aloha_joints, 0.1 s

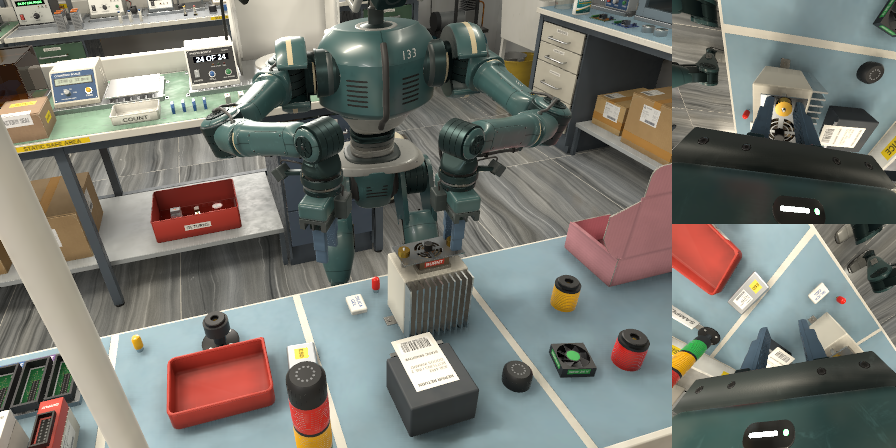R joints 85 28 -70 69 -100 105 154, 569 -186 227, 0 -1 -100, -91 42 0, 40. L joints 79 16 -71 77 -104 103 151, 522 60 182, 0 0 -100, 100 6 0, 28. Torso joints 406. Base. Camera 1288 -219 756, -83 6 -55, 11 99 -5
[1.381, 0.285, -1.247, 1.350, -1.815, 1.790, 2.638, 0.25, 1.485, 0.482, -1.230, 1.212, -1.753, 1.831, 2.695, 0.37, 0.406, 0.000, 0.000, 0.000]

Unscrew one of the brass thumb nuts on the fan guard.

[1.403, 0.292, -1.281, 1.351, -1.785, 1.768, 2.125, 0.25, 1.485, 0.482, -1.230, 1.212, -1.753, 1.831, 2.695, 0.37, 0.406, 0.000, 0.000, 0.000]
